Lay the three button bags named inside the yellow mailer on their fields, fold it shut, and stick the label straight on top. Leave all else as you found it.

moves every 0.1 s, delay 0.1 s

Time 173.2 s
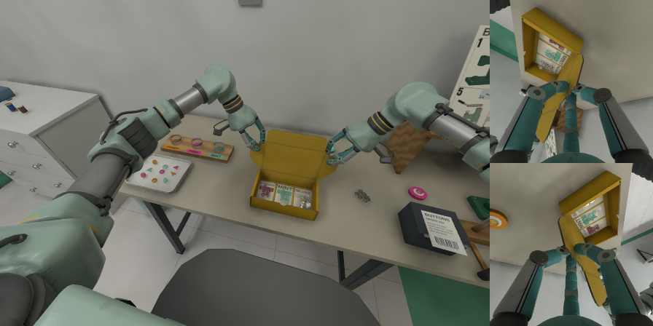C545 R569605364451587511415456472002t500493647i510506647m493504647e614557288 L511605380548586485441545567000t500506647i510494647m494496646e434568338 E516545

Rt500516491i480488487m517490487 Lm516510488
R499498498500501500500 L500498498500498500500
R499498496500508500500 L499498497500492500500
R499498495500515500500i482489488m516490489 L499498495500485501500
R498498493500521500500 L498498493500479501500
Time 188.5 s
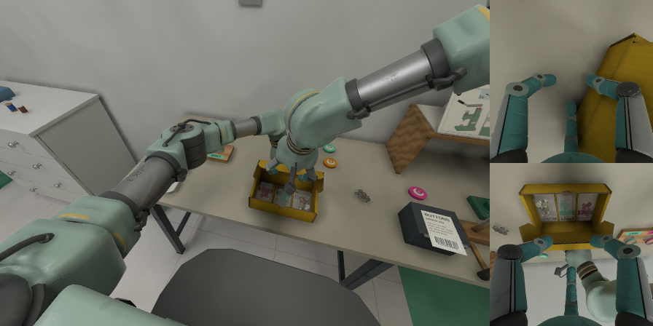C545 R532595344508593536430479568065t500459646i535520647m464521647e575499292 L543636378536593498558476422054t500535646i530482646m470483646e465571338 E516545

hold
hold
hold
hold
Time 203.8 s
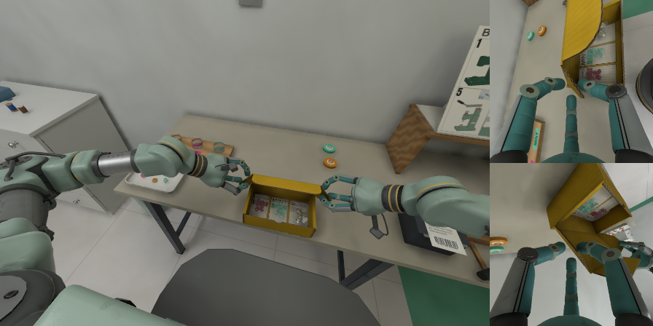C545 R560613334447565554419442491018t500483647i514508647m484509647e639565251 L499613348571565526524513404022t500519646i516491647m484491646e389575315 E516545

R498499498t500505500i495497499m504497500 L501499498t500496500i496502500m504502500
Rt500505500i494497499m504497500 Lt500496500i496502500m504502500
R499499500t500505500i495497500m504497500 L500499499t500496500i496503500m504503500
R502499504500501500500t500505500i500500499m505498500 L502498505499500500500t500496500i495503500m504503500
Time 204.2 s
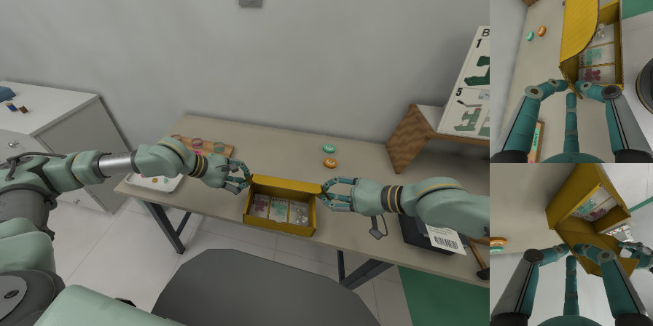C545 R560613334447565554419442491008t500488647i510506647m488506647e639565251 L499613348571565526524513404011t500514646i512493647m488493647e389575315 E516545

R504498510499501500500t500506500m506498500 L504498511498500500500t500500501i495503500m504503500
R506497516497502501500t500507499m506498499 L508497517497501500500t500501500i495503500m505503500
R508496519496502501500t500502499i497497499m503499499 L509497519497501500500i494504499m505503499
R508496519495503502500t500506496i489494495m508496495e495491515 L510496520496501500500t500497499i498502499m502501499
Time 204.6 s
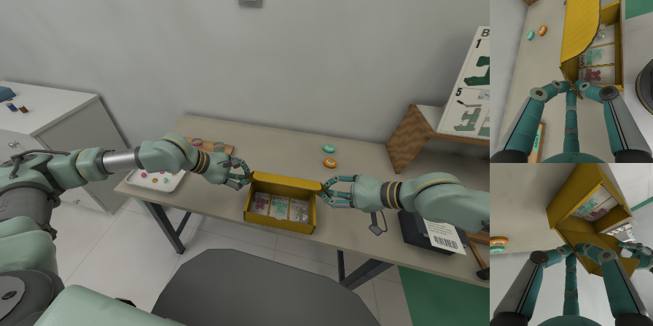C545 R561612338448566554420441494004t500493648i512507647m492504648e638564254 L501613352572566524523510403006t500515647i507495648m492495647e392575318 E516545

R508495519495504502500t500511493i482490490m514492490 L509497520495500501500t500491496i492506494m508505494
R507495519494505503500t500514491i479488487m518490487 L509496520494499501500t500486493i486509489m514508490
R507495519493506504500m517491488 L509496520493498501500t500484492i482511487m517510488
R505496517492509506500 L510496520492495500500i483511488
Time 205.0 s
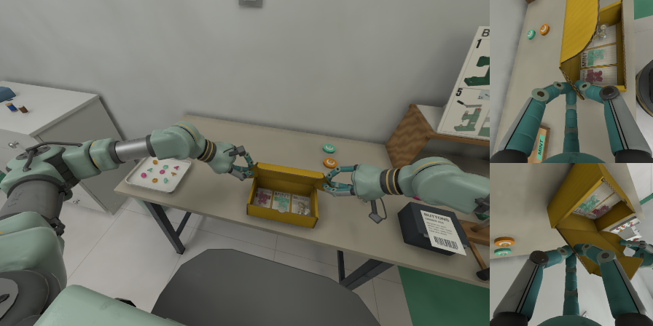C545 R564611345448568552421438502001t500494646i510506647m494503646e636561259 L504612360571568520523504403002t500513646i505496646m494496646e398573323 E516545

R504497515493513507500 L511497518491492499500i484511488
R501498509495516507500 L510498512491488497500
R498499504497517506500 L509499506492485496500
R495500500498518506500 L508500500494482495500
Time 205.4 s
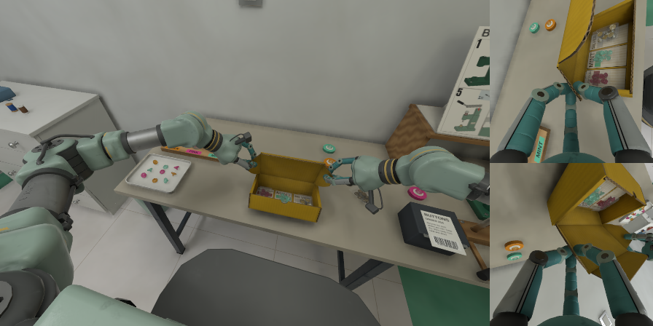C545 R566610351452568555428433520000t500494646i509507647m494503646e635560261 L507611366570569521534494406001t500511646i505495646m494495646e402573325 E516545

R493500499499518506500 L508500497495482495500
R492500499500518506500 L508500495496481495500
R491500498500518506500 L508500494497481495500
R490501498501518506500 L508501493498481494500
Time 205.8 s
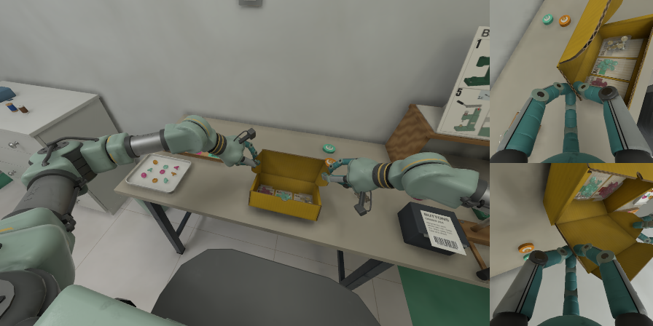C545 R565610351459567562437430534000t500494646i509507647m494502646e635562261 L509611367567567531552487415001t500511646i505495646m494495646e403575325 E516545

R490501497503518505500 L508501492499482494500
R489502496505517505500 L508502490501482493500
R488504495507517505500 L509504488503483492500e516536493
R487506494508516504500 L510505487505484491500e521560482
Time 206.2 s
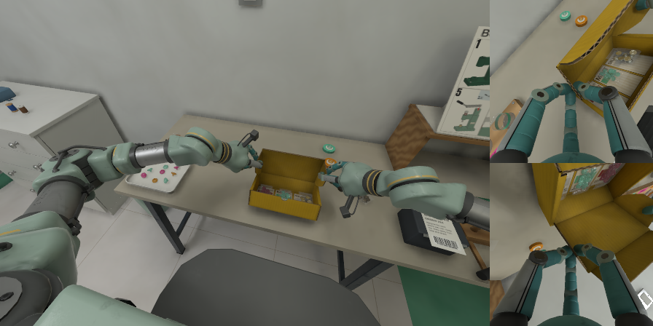C545 R563611351473562573452425546000t500494646i509507647m494502646e632572262 L511611365562562548571482432002t500511646i505494646m494495646e406584324 E516545

R487507494509515504500 L508507487506485491500e527576470
R490505496507510503500 L505506490504489494500e523562472
R494501497m518494489
L502499496
